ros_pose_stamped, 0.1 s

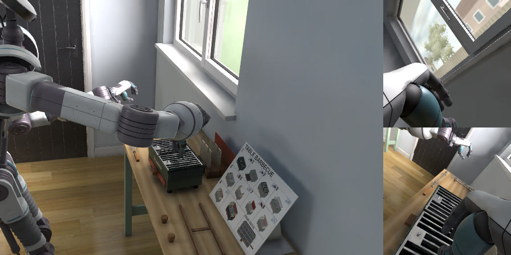R 670 -153 180, -1 1 -100, 3 100 1, 24, tips 21 36 153, 30 80 155, 6 80 155. L 649 550 184, 60 41 -69, -56 -40 -73, 24, tips 22 -36 153, 30 -80 155, 6 -81 155. Base. Camera 43 -1601 1053, 38 82 -43, 92 -39 7
right_pose: {position: {x: 0.6698, y: -0.1531, z: 0.1798}, orientation: {x: -0.014, y: -1.000, z: -0.003, w: 0.004}}
right_gripper: {position: 0.0240}
right_thumb: {thumb_x: 0.0211, thumb_y: 0.0356, thumb_z: 0.1531}
right_index: {index_x: 0.0303, index_y: 0.0799, index_z: 0.1548}
right_middle: {middle_x: 0.0062, middle_y: 0.0800, middle_z: 0.1548}
left_pose: {position: {x: 0.6489, y: 0.5500, z: 0.1840}, orientation: {x: -0.815, y: 0.423, z: -0.188, w: 0.349}}
left_gripper: {position: 0.0245}
left_thumb: {thumb_x: 0.0216, thumb_y: -0.0355, thumb_z: 0.1533}
left_index: {index_x: 0.0300, index_y: -0.0803, index_z: 0.1545}
left_middle: {middle_x: 0.0060, middle_y: -0.0805, middle_z: 0.1545}
base: {forward: 0.0000, left: 0.0000, turn_left: 0.000}

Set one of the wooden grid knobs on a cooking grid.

right_pose: {position: {x: 0.6698, y: -0.1530, z: 0.1797}, orientation: {x: -0.014, y: -1.000, z: -0.003, w: 0.004}}
right_gripper: {position: 0.0306}
right_thumb: {thumb_x: 0.0211, thumb_y: 0.0276, thumb_z: 0.1551}
right_index: {index_x: 0.0293, index_y: 0.0919, index_z: 0.1568}
right_middle: {middle_x: 0.0062, middle_y: 0.0720, middle_z: 0.1488}
left_pose: {position: {x: 0.6489, y: 0.5501, z: 0.1839}, orientation: {x: -0.815, y: 0.423, z: -0.188, w: 0.349}}
left_thumb: {thumb_x: 0.0216, thumb_y: -0.0356, thumb_z: 0.1533}
left_index: {index_x: 0.0301, index_y: -0.0809, index_z: 0.1543}
base: {forward: 0.0002, left: 0.0000, turn_left: 0.000}
